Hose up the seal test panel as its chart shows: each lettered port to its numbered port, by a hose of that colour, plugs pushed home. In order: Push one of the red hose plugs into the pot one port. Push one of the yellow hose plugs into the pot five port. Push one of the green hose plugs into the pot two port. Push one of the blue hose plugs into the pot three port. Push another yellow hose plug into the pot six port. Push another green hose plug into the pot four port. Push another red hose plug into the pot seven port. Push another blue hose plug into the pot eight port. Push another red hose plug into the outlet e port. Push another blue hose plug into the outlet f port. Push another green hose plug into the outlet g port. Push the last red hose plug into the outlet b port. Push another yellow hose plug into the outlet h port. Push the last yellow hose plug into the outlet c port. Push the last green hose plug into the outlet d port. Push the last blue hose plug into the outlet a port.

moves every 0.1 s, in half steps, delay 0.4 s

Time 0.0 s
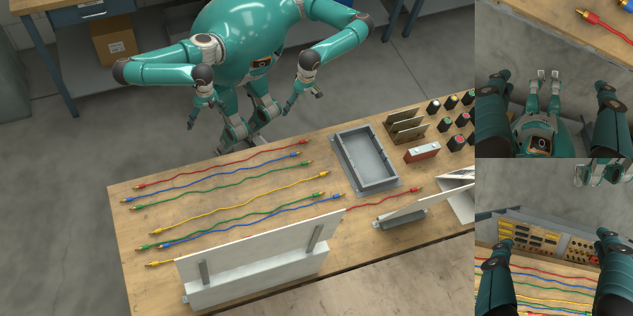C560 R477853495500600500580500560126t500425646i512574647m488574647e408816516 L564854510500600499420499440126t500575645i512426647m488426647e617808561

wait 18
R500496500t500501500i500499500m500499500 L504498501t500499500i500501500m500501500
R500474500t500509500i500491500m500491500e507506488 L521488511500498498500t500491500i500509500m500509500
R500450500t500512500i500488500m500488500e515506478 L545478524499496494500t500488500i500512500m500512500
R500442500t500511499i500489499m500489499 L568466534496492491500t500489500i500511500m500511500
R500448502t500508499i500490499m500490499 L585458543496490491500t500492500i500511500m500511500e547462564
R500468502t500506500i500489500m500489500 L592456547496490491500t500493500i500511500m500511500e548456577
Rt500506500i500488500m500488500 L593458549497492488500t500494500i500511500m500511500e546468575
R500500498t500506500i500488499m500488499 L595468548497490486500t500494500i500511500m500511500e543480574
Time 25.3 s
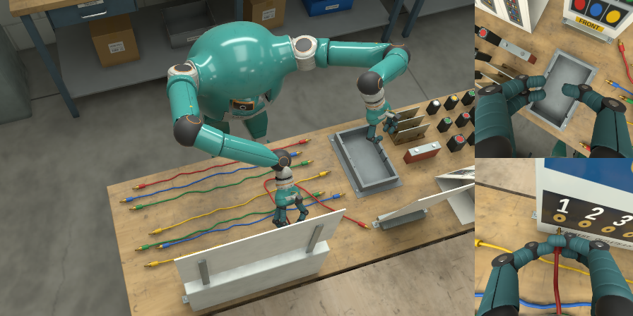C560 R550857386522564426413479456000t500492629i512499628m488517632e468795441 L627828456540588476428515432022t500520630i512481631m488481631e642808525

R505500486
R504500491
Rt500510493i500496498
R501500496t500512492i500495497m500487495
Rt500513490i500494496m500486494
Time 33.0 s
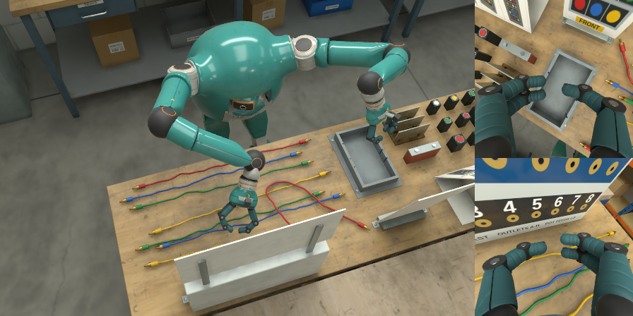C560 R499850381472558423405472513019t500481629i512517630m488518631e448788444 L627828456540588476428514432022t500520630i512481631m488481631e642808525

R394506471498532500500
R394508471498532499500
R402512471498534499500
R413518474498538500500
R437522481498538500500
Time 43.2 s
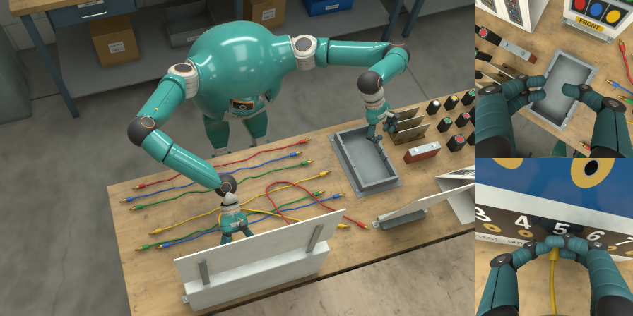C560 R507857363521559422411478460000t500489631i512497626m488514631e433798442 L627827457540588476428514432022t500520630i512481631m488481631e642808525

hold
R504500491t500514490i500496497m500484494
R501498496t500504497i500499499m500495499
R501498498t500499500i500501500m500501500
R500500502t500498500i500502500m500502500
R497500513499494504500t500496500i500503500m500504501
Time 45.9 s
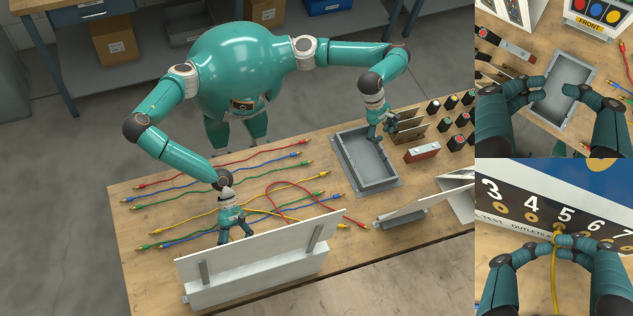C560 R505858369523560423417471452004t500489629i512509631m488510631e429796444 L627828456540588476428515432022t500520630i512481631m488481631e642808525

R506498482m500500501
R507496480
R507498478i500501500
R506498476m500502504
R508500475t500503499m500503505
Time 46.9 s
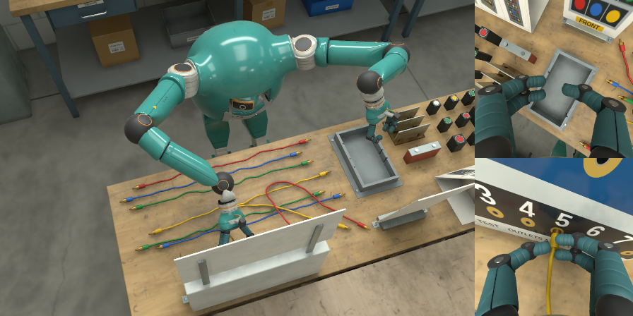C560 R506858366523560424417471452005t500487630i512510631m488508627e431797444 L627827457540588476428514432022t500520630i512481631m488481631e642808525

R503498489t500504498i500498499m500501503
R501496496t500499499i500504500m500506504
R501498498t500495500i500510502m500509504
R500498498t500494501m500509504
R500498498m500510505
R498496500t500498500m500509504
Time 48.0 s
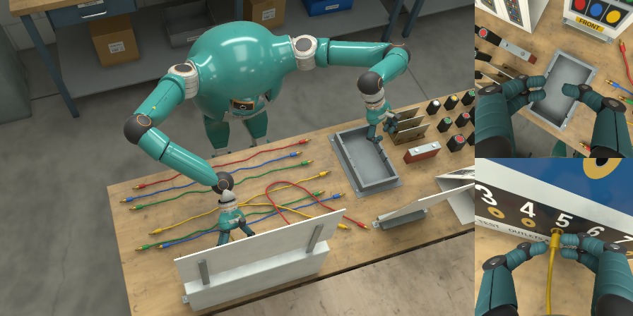C560 R506857366523560423417471452019t500482630i512516631m488518631e430797444 L627828456540588476428515432022t500520630i512481631m488481631e643808525

R443472519498536499500
R434490506500538498500
R429500497500540500500
R427506489500540500500
R429508487498538500500e498502500
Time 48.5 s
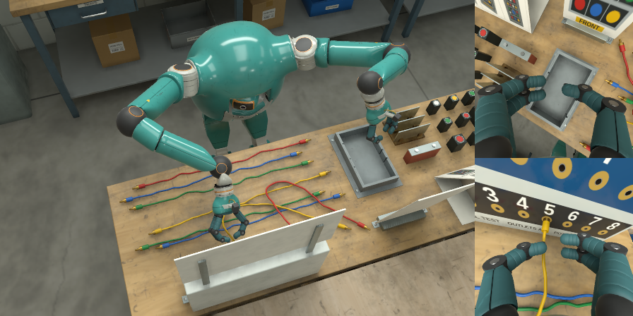C560 R498850376512559420411471465019t500481629i512517631m488518631e425792448 L627827456540588476428514432022t500520630i512481631m488481631e642807525

R427510487498538500500
R427508487498538500500
R427508487498538499500
R427508487498538499500e501504498
R429508489498538500500
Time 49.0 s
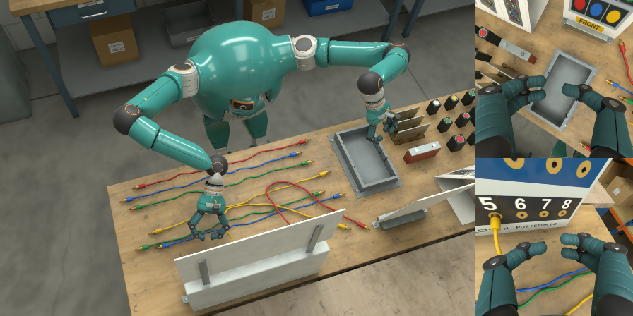C560 R478849375484558420404472499019t500481629i512517631m488517631e423792449 L627828456540588476428515432022t500520630i512481631m488481631e642808525

R432510490498538500500
R432514492498538500500
R435516496498538500500
R443520502498538499500
R446524505498538499500
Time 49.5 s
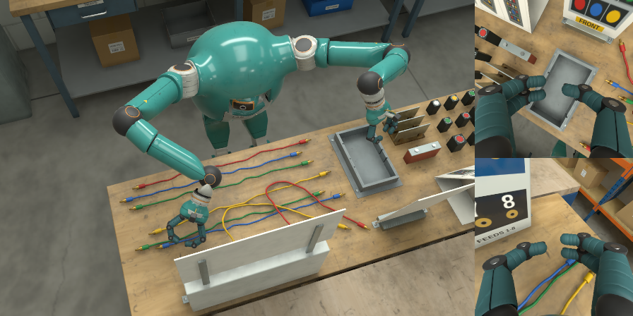C560 R458851372458557430409473532019t500481629i512517631m488517631e422794449 L627828456540588476428515432022t500520630i512481631m488481631e642808525

R451526510500538500500
R454530516500538500500e516512488
R457532519498536499500e514512488
R461530518498534499500
R468524514498530500500
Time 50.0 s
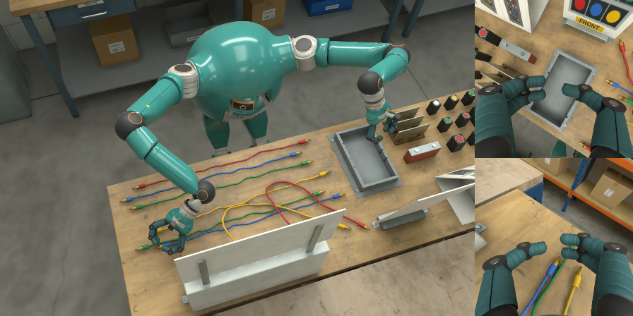C560 R441856372436557448426474562019t500481629i512517631m488517631e423798446 L627828456540588476428515432022t500520630i512481631m488481631e642808525

R478518510500520500500
R489510507500510500500
hold
hold
hold
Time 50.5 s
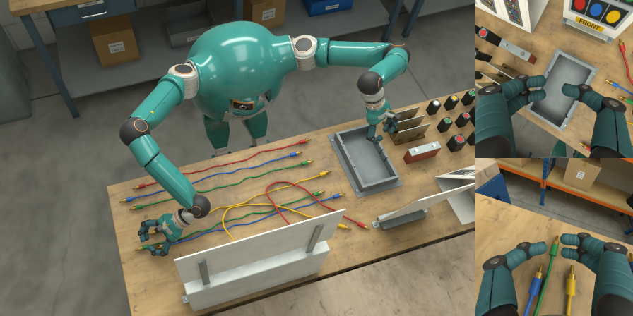C560 R429864377423557470450476583019t500481629i512517631m488517631e427802443 L627828456540588476428515432022t500520630i512481631m488481631e642808525

R499518496t500498500i500502500m500502500
R497536495
R497540495
R499532496
R500518500
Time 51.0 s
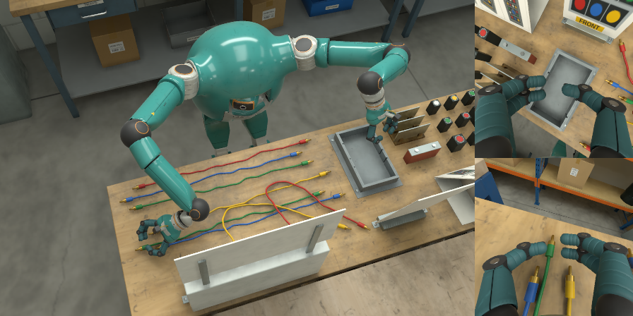C560 R428866378422557474453476585019t500481629i512517631m488517631e427803443 L627828456540588476428515432022t500520630i512481631m488481631e642808525

hold
hold
hold
R500502500t500506501i500495500m500495500
R500500500
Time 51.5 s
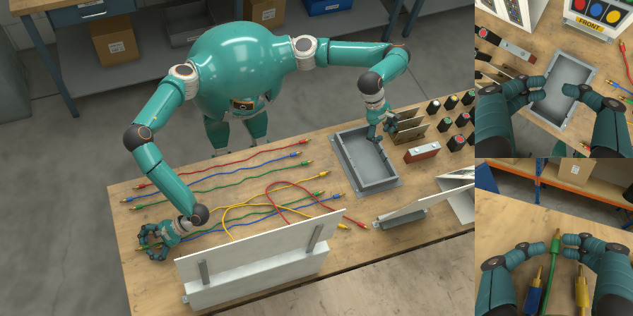C560 R427873377422557473454476585022t500480629i512519631m488519631e428806441 L627827456540588476428514432022t500520630i512481631m488481631e642808525

Rt500505500i500495500m500495500
R498500500t500504500i500495500m500495500
Ri500495500m500495500
Rt500503500i500495500m500495500
Rt500498500i500495500m500501500
Rt500498499i500495500m500501499
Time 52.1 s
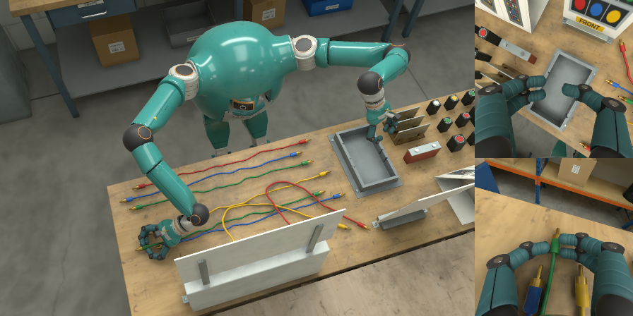C560 R427873377422557473453476585012t500485630i512514631m488515631e428806441 L627828456540588476428515432022t500520630i512481631m488481631e642808525

Rt500503498i500498499m500496498
Rt500511494i500494496m500490496
Rt500511494i500495495
Rt500508495i500497497m500491496
R500498500t500508495i500498499m500489494
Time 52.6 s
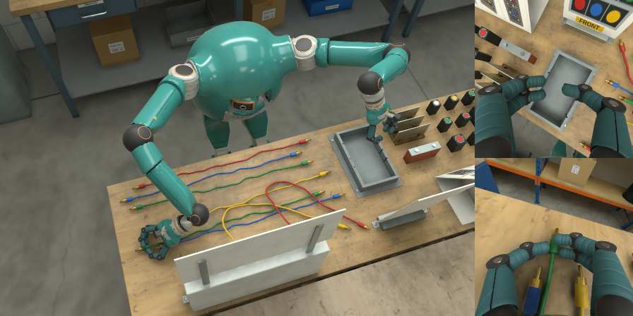C560 R427873377422557474453476585008t500485630i512506631m488513631e428806441 L627828456540588476428515432022t500520630i512481631m488481631e642808525

R500496500
R500488500
R500470498
R501454498500498500500
R505454495499488496500
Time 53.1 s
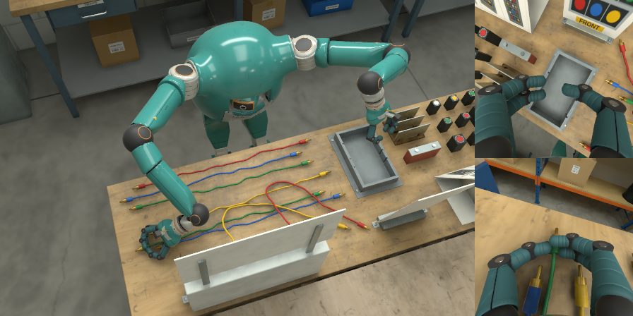C560 R427873377422557474453476585003t500488629i512502627m488513632e428806441 L627828456540588476428515432022t500520630i512481631m488481631e642808525

R506462492498476492500
R508468490498468490500
R509468487500466492500
R512468489500466492500
R516468488498464490500e457482535
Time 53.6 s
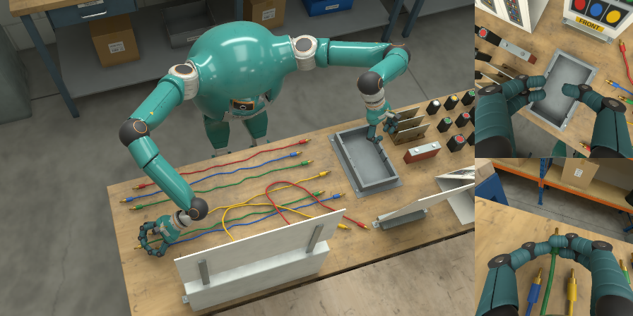C560 R428864376425558469448477582002t500488629i512501627m488513632e426803444 L627828456540588476428515432022t500520630i512481631m488481631e642808525

R520470489498464490500
R522472490498464490500
R525478492498464490500
R527480493500464490500
R530482495500464490500
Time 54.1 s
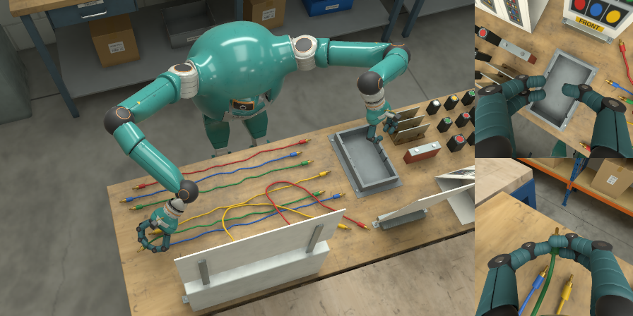C560 R432855372444563446423484561002t500488630i512501627m488513631e414798452 L627828456540588476428514432022t500520630i512481631m488481631e642808525

R534480496497464488500
R536484497497464488500t500509495m500488494
R539486498500464490500
R544488501500466490500
R550490504498466490500
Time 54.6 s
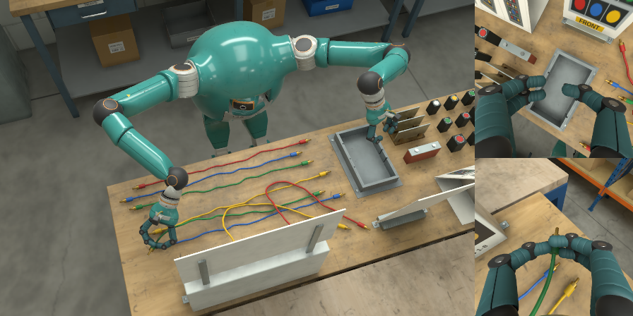C560 R440849370470566431406492533002t500488630i512501627m488513631e405798459 L627828456540588476428514432022t500520630i512481631m488481631e642808525

R570494509498470492500
R591498516499476494500e521486484
R604500521499480494500e533480475
R607504525499480494500e536484472
R603508526500482494500e538486472
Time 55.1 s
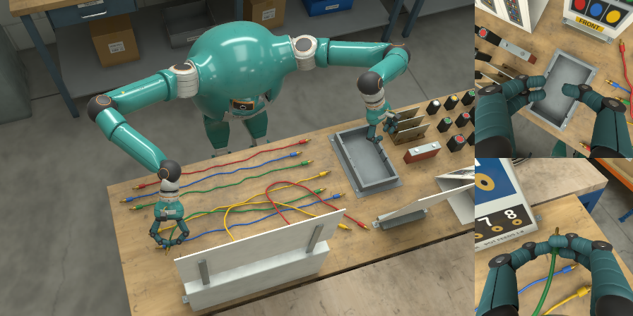C560 R453846370499566425400501502002t500488630i512501627m488514632e399800464 L627828456540588476428515432022t500520630i512481631m488481631e642808525

R601510526500482494500
R603508526499480494500
R603508526499480494500
R603508526499482494500e554488470
R603506526500482494500
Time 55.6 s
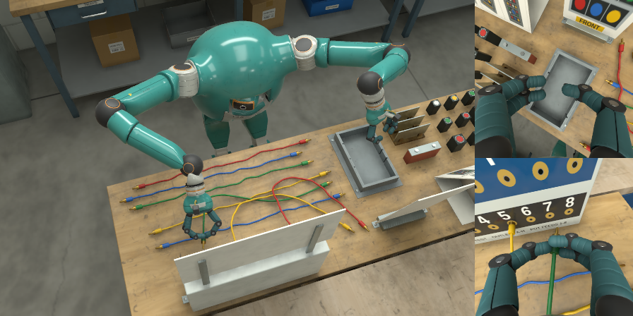C560 R481847376517565426402506483002t500488630i512501627m488514632e407796458 L627828456540588476428515432022t500520630i512481631m488481631e642808525

R606506527499480494500t500508495m500487492
R603508526499480494500
R594512520499482496500e560498475
R583512512499484496500
R571520503
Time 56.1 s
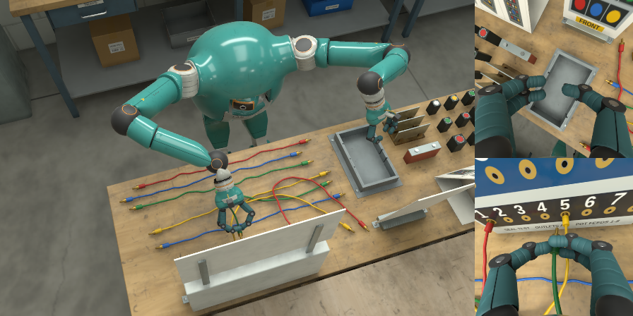C560 R509848383532563429406511467002t500488630i512501627m488514632e421794450 L627828456540588476428515432022t500520630i512481631m488481631e642808525

R556528492
R546528484
R537528484
R520516491
R507506496
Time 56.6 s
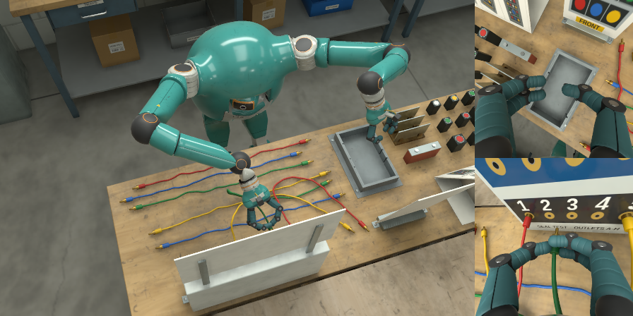C560 R532853386543561434412513455002t500488630i512501627m488514632e436795443 L627828456540588476428515432022t500520630i512481631m488481631e642808525

hold
hold
R501498489495504497500
R505498480489508497500
R507498478489506497500e516504496
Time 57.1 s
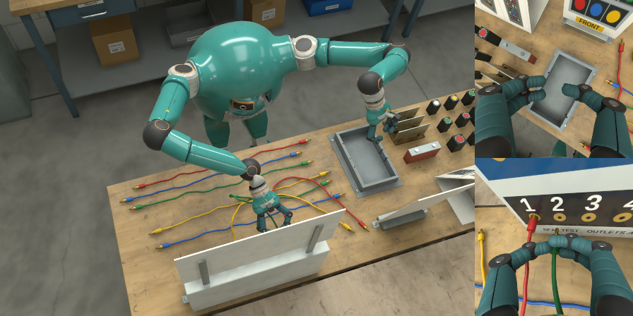C560 R538857383543561433412513455002t500488630i512501627m488514632e445798439 L627828456540588476428515432022t500520630i512481631m488481631e642808525

R506498482493504498500e512504497
R504496484e512504497
R504502484e510504498
hold
Ri500499500m500486492
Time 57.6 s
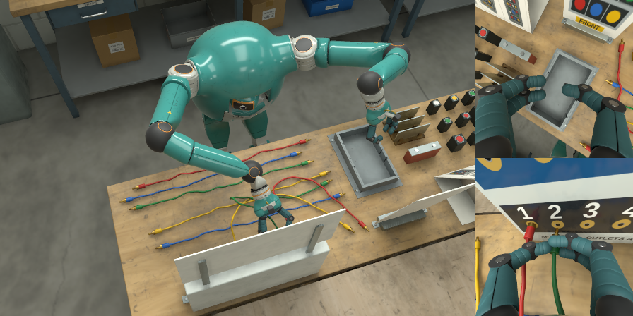C560 R539857380542556428410512458002t500488630i512501627m488514632e447800439 L627828456540588476428515432022t500520630i512481631m488481631e642808525

Rt500510494i500497499m500484491
Rt500512493i500496498m500483490
Rt500514491i500496497m500482489
Rt500516489i500495496m500480487
R500500492t500517488i500494496m500479486
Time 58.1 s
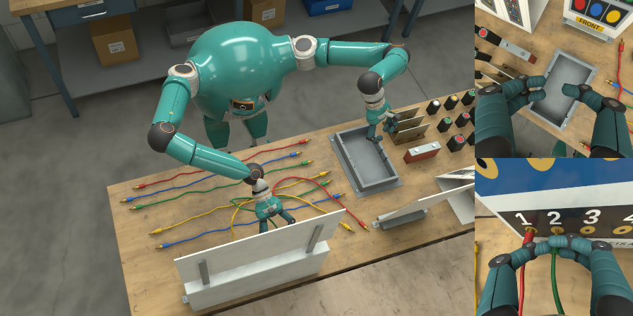C560 R540857378541555428410512458002t500488630i512500627m488514631e448800438 L627827456540588476428515432022t500520630i512481631m488481631e642808525

R501500487m500478486
R500500485
R500500485
R501500487
hold
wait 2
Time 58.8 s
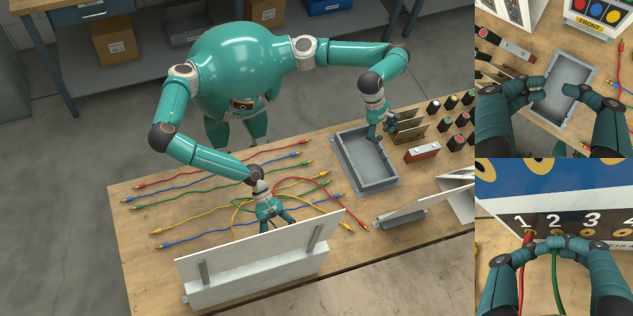C560 R540857376541556428410512458000t500489630i512498625m488514631e449800438 L627827457540588476428515432022t500520630i512481631m488481631e642808525

R500500494t500509494i500497498m500488494
R500500498t500500501i500499500m500499500
R500500500t500498500i500502500m500501500
R500500502t500497500i500503500m500503500
R498502509499496504500t500496500i500504500m500504500
R496502516496490509500t500493500i500512502m500507500
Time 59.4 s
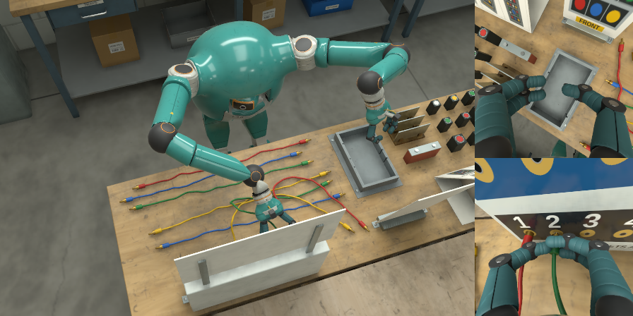C560 R540857376541556428410512458000t500488630i512498626m488514631e449801438 L627827457540588476428515432022t500520630i512481631m488481631e642808525

R496502517496488509500t500496499i500514503m500506499
R498504515496490509500i500513503m500502499
R499502511i500508503m500497500
Rm500496500
R500500500i500502501
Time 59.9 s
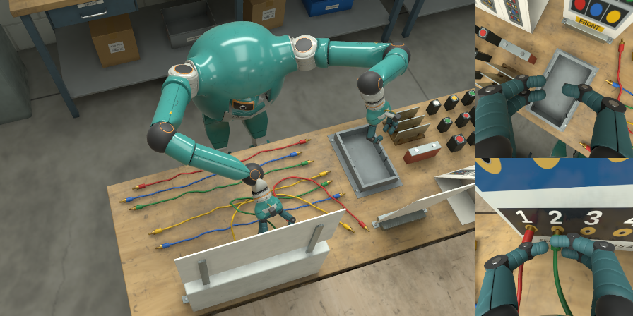C560 R540857378542556429412508454013t500482630i512506627m488519631e448800438 L627828456540588476428515432022t500520630i512481631m488481631e642808525

hold
Rt500505500i500496500m500496499
Rm500495499
Ri500495500m500495500
Rt500503500m500495500
Rt500498500i500500501m500501500
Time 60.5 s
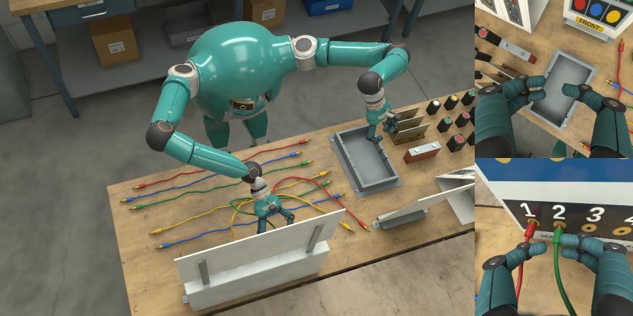C560 R540857380543556429413504451018t500482629i512516630m488517631e447799439 L627828456540588476428515432022t500520630i512481631m488481631e642808525

Rt500503498i500496498m500497498
Rt500509495i500492496m500492496
Rt500515491i500487493m500487493
R500500500m500488494
Rt500496504i500506504m500501502
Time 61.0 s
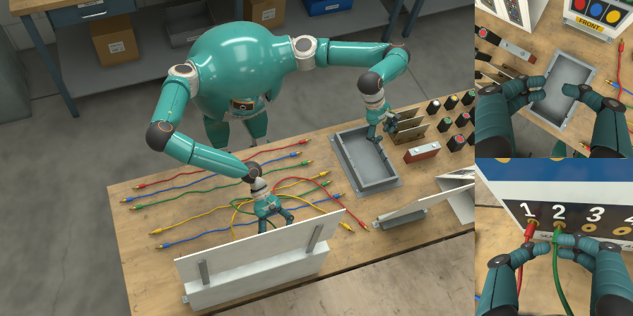C560 R539857380543556429413504451008t500487629i512511630m488512631e447799439 L627828456540588476428515432022t500520630i512481631m488481631e642808525

Rt500494505
Rt500494505m500502502
R500500498t500495503
Rt500499500
R501502496t500501499
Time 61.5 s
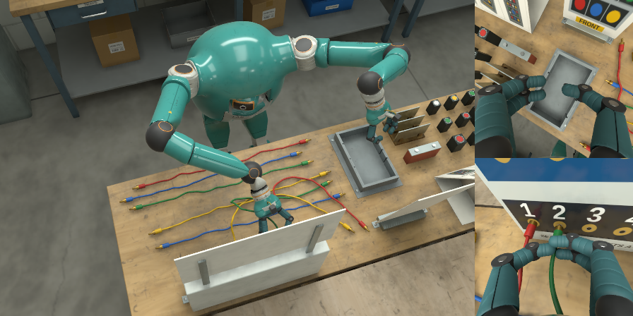C560 R540857380543556429413504451000t500493626i512503627m488509629e447799439 L627828456540588476428515432022t500520630i512481631m488481631e642808525

R502500491t500502499
R503500489
R502498485m500499500
R503498479
R502498477m500500501
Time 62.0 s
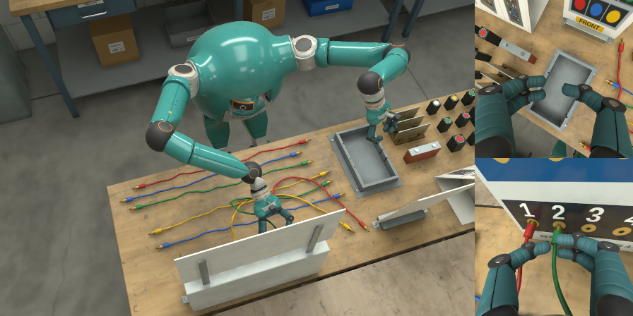C560 R539857380543556429413504451006t500487630i512510631m488511631e447799439 L627828456540588476428515432022t500520630i512481631m488481631e642808525

R502498475t500502499m500501502
R503500472t500501499m500502502
R505500470t500504498i500498499m500500501
hold
hold
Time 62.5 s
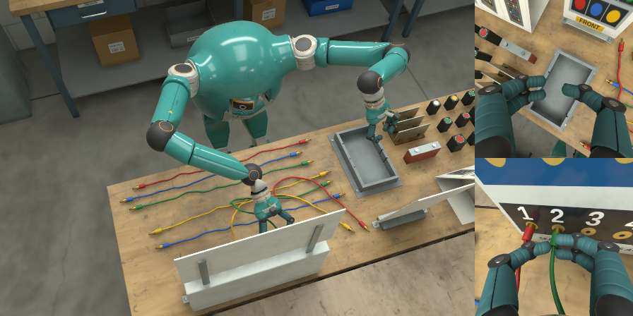C560 R540857378543557430413505451005t500487630i512509630m488509629e447800439 L627827457540588476428514432022t500520630i512481631m488481631e642808525

hold
R501498489
R501498496t500502499i500500501m500502503e500494502
R500500498t500498500i500505501m500505503e500494502
R500500500t500495500i500508501m500508503e504496501
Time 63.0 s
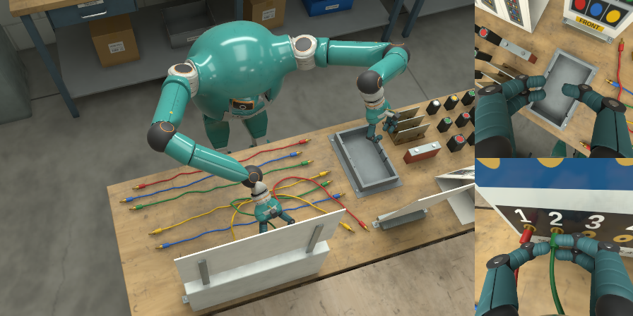C560 R540858377543557430413505451005t500487629i512509629m488509627e448800438 L627827457540588476428514432022t500520630i512481631m488481631e642808525

Rt500495501i500508501m500508503
R499498502m500508503
R492492518
R486484534500502500500m500501500
R477474541500510502500
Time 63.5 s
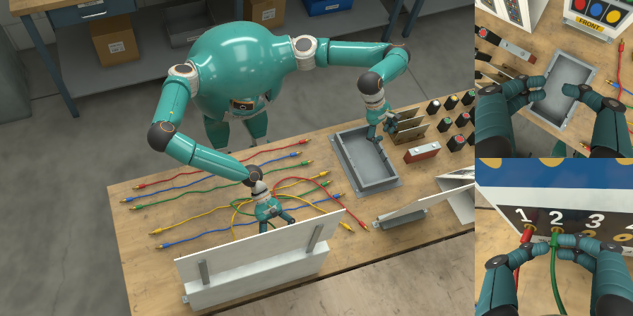C560 R540858377543556429413505451012t500484629i512514630m488512629e448799439 L627828456540588476428515432022t500520630i512481631m488481631e643808525

R468466537501522506500
R455464528504530507500m500499500
R441468519504536507500e494464518
R422482501504538507500e485472516
R408498486502536508500e476488510
